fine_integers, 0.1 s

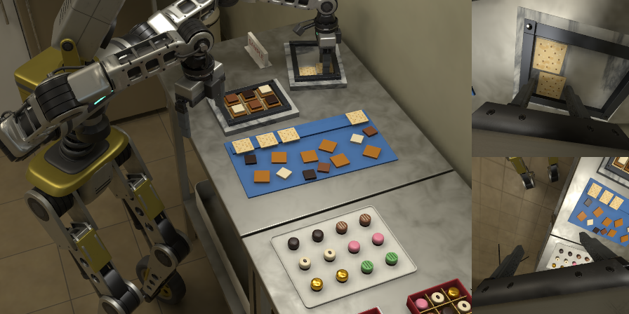R 403 22 315, 0 0 -100, 0 100 0, 110. L 341 664 36, 5 -6 -100, -62 78 -8, 58. Base. Camera 1203 -876 1329, -45 57 -69, 81 59 -4
40313,2211,31475,4,31414,8,11000,34108,66351,3640,-10199,29377,-1204,5795,0,0,0

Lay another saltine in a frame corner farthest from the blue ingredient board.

40297,2229,31485,5,31411,5,11000,34132,66443,4024,-10062,28974,-2726,5795,1,-1,3
